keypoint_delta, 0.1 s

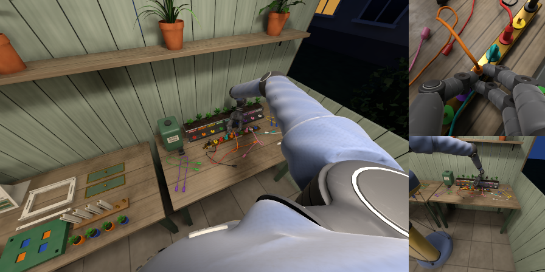R 236 834 773, -21 81 -54, -85 12 51, 0, tips 0 -9 174, 15 17 179, -15 1 173. Base. Camera 1734, 0 75 66, 100 0 0

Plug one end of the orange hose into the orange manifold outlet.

R499513496501501501501501501t500530481i500466484m500485491 B500500500
